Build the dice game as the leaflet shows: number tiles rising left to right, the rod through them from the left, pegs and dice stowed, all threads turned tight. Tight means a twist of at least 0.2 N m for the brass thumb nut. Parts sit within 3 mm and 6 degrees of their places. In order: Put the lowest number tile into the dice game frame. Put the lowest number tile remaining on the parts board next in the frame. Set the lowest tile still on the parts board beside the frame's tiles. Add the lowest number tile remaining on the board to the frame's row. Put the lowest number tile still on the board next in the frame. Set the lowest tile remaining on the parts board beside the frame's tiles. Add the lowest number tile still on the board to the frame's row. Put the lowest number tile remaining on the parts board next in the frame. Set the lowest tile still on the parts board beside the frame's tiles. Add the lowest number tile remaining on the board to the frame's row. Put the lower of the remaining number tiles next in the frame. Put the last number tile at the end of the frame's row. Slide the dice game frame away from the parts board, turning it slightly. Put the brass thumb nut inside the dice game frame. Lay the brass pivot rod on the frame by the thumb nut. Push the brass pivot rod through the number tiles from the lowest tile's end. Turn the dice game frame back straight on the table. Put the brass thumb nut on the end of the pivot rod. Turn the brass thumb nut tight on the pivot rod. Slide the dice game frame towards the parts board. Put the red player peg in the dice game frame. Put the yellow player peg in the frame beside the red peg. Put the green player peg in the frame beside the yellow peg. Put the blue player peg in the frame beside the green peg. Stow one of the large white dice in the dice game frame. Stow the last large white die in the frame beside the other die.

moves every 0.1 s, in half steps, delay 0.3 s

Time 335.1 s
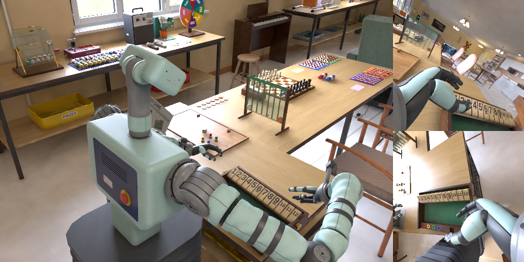C530 R586684468414527544542585532028t513511604i513567605m505537562e571660380 L526703552578521441439500421038t513486605i520435605m506436606e413664570

R497462497e506418499 L498460498e492484483
R497472497e504442501 L498474498e494490485
Re505466503
hold
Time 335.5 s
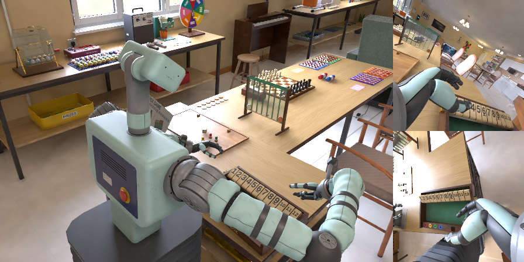C530 R586679468414527543542585532028t513511604i513567605m505537562e572647378 L526698552577522441439501421038t513486605i520435605m506436606e411663568

R500498502
hold
hold
hold
